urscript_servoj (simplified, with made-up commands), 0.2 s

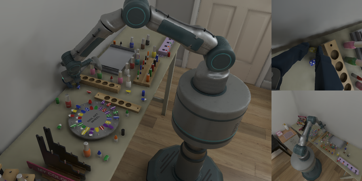R joints -38 59 79 -43 44 -92, 638 329 821, 38 -30 -87, -33 -93 17, 25. Torso joints 189. Base. Camera -248 969 1672, 46 -61 -64, -78 -63 5
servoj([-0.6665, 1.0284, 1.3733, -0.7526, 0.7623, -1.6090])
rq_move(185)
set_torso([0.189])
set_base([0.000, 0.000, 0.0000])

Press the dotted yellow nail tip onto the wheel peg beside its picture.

servoj([-0.6677, 1.0121, 1.3824, -0.7372, 0.7665, -1.5978])
rq_move(254)
